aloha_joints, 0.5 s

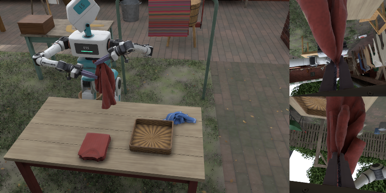R joints 88 17 -81 85 131 -35 -46, 479 198 1161, -2 96 -29, -100 -3 0, 4. L joints 104 67 -73 86 144 -80 -48, 476 219 1275, 18 -87 -46, 98 20 0, 6. Torso joints 376. Base. Camera 1881 855 2106, -78 -17 -60, -19 98 -3
[1.812, 1.171, -1.265, 1.507, 2.509, -1.388, -0.834, 0.05, 1.536, 0.302, -1.412, 1.480, 2.289, -0.606, -0.797, 0.03, 0.376, 0.000, 0.000, 0.000]

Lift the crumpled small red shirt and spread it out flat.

[1.809, 1.178, -1.261, 1.494, 2.512, -1.405, -0.845, 0.05, 1.606, 0.321, -1.434, 1.488, 2.281, -0.642, -0.731, 0.04, 0.376, 0.000, 0.000, 0.000]
